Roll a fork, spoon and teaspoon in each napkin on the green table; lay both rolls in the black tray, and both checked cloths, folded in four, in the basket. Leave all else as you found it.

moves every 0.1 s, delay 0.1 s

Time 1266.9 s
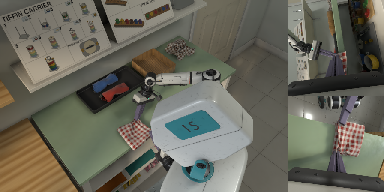C548 R495786466472593476430463439002e587711469 L515786444456500590500600500003e495763331

R501502501500500500505
R502502501500500499510 L500499500500500500507
R502501502
R503499503500500500505 L499499500500500500503
R504499503 L500498499
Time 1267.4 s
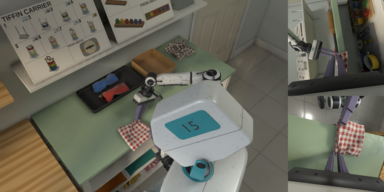C548 R496787467472593476429463440017e587711469 L515785444457500590500600500013e495763331

R504500503500500500503
R504500504 L501499498
R505498504500500500503 L501500497
R506496505 L502500495
R507494505 L503500493
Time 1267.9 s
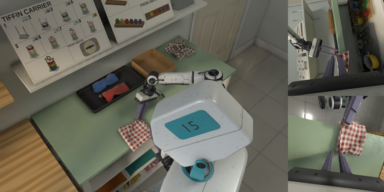C548 R498786469472593476430463440023e590711469 L515785442457500590500600500013e494763330

R508490506 L504500492
R508485506 L505499492
R508481505 L504499492
R508479504 L504500493
R506483503 L502500496
